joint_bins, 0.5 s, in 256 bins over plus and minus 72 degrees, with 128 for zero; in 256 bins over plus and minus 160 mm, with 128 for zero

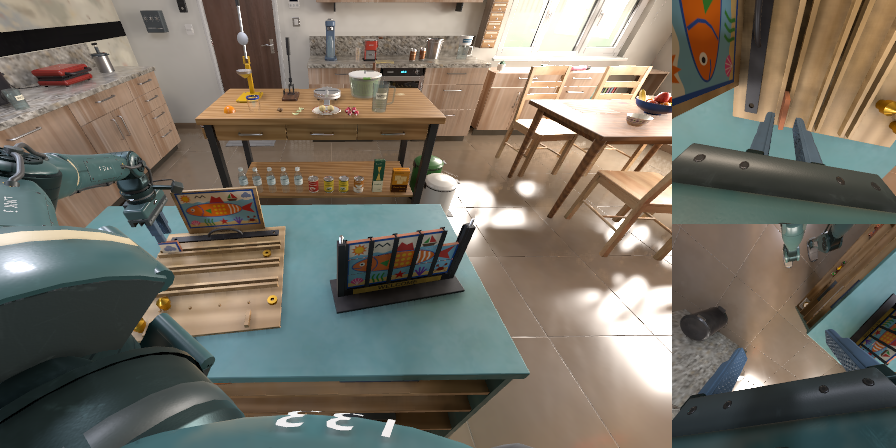R joints 135 60 -99 120 -55 104 -117, 320 -240 418, 0 0 -100, 0 100 0, 110. L joints 86 84 -122 42 -62 67 -97, 279 749 90, 1 -1 -100, -76 -65 0, 27. Torso joints 496. Base. Head 34 40. Camera 99 48 584, 63 43 -64, 56 -83 0

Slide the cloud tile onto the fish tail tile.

128 128 128 128 128 128 128 255 123 126 127 127 132 124 127 62 128 128 128 128 128 128
